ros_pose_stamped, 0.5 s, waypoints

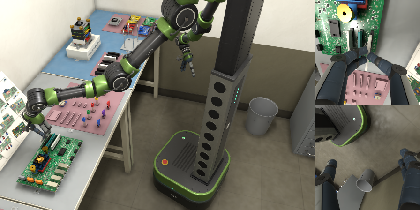R 293 -377 681, -26 18 -95, 83 -46 -31, 126, tips 0 -75 146, 12 74 147, -12 74 147. L 470 738 943, -15 -6 -99, 93 33 -16, 0, tips 0 8 143, 12 -7 146, -12 -7 146. Base. Camera -439 1191 2000, 38 -61 -70, -83 -55 2
right_pose: {position: {x: 0.2931, y: -0.3769, z: 0.6807}, orientation: {x: -0.853, y: -0.497, z: 0.066, w: 0.145}}
right_gripper: {position: 0.1261}
right_thumb: {thumb_x: 0.0000, thumb_y: -0.0749, thumb_z: 0.1456}
right_index: {index_x: 0.0115, index_y: 0.0737, index_z: 0.1467}
right_middle: {middle_x: -0.0115, middle_y: 0.0737, middle_z: 0.1467}
left_pose: {position: {x: 0.4701, y: 0.7376, z: 0.9429}, orientation: {x: -0.576, y: -0.814, z: 0.067, w: 0.044}}
left_gripper: {position: 0.0000}
left_thumb: {thumb_x: 0.0000, thumb_y: 0.0083, thumb_z: 0.1434}
left_index: {index_x: 0.0115, index_y: -0.0067, index_z: 0.1460}
left_middle: {middle_x: -0.0115, middle_y: -0.0067, middle_z: 0.1459}
base: {forward: 0.0000, left: 0.0000, turn_left: 0.000}

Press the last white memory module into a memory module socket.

right_pose: {position: {x: 0.2931, y: -0.3776, z: 0.6802}, orientation: {x: -0.853, y: -0.497, z: 0.066, w: 0.146}}
right_index: {index_x: 0.0115, index_y: 0.0736, index_z: 0.1468}
right_middle: {middle_x: -0.0115, middle_y: 0.0736, middle_z: 0.1467}
left_pose: {position: {x: 0.4707, y: 0.7404, z: 0.9329}, orientation: {x: -0.576, y: -0.814, z: 0.064, w: 0.045}}
left_thumb: {thumb_x: 0.0000, thumb_y: -0.0255, thumb_z: 0.1196}
left_index: {index_x: 0.0115, index_y: 0.0222, index_z: 0.1284}
left_middle: {middle_x: -0.0115, middle_y: 0.0211, middle_z: 0.1288}
base: {forward: -0.0001, left: -0.0001, turn_left: 0.001}
